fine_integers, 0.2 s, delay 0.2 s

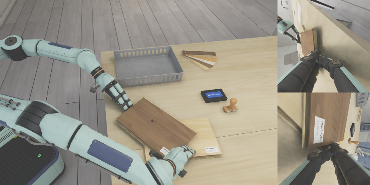R 399 -964 16, 74 -7 -67, 67 -6 74, 0, tips 0 25 171, 15 30 192, -15 30 192. L 482 -606 17, -7 -82 -56, 5 56 -83, 0, tips 0 -19 173, 15 -18 190, -15 -20 191. Camera -46 -1057 777, 59 41 -70, 57 -82 1
39861,-96356,1641,17914,16328,7290,0,0,2476,17107,1517,2973,19178,-1517,2980,19150,48154,-60552,1684,-1202,-27414,14506,0,0,-1894,17255,1517,-1840,19044,-1517,-2047,19095

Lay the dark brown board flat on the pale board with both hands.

40544,-95556,1349,17627,16732,7464,0,0,4159,15839,1517,1301,18775,-1517,1976,18950,47531,-61240,1597,-1142,-27382,14536,0,0,-4117,15331,1517,-1765,19038,-1517,-1893,19075
